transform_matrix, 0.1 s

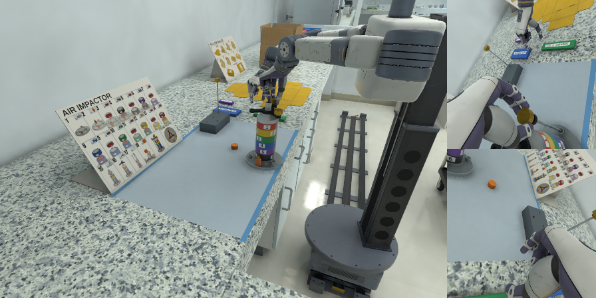R 541 -109 113, 0 0 -100, 66 75 0, 37, tips 15 11 125, 15 82 125, 6 44 74, -10 40 66, -21 39 60. L 443 218 232, 1 -1 -100, -57 82 -1, 19, tips 16 -30 124, 24 -65 125, 6 -64 125, -10 -43 56, -22 -42 51. Base. Camera 390 1184 567, 21 -84 -49, -97 -24 0
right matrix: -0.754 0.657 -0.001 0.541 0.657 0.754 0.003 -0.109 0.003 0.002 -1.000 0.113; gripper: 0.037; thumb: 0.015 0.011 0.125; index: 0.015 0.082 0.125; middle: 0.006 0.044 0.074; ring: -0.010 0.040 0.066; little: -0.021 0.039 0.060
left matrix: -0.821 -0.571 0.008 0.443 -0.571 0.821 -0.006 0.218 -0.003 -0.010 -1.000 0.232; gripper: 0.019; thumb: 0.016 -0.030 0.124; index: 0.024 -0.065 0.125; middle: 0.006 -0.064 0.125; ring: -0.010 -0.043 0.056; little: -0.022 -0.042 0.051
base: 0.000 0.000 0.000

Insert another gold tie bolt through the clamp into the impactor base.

right matrix: -0.754 0.657 0.001 0.540 0.657 0.754 0.003 -0.109 0.002 0.003 -1.000 0.114; ring: -0.010 0.040 0.065; little: -0.022 0.039 0.059
left matrix: -0.833 -0.553 0.011 0.442 -0.553 0.833 -0.008 0.217 -0.005 -0.013 -1.000 0.235; gripper: 0.004; thumb: 0.019 -0.057 0.114; index: 0.022 -0.050 0.120; middle: 0.006 -0.052 0.120; ring: -0.011 -0.042 0.056; little: -0.021 -0.041 0.052
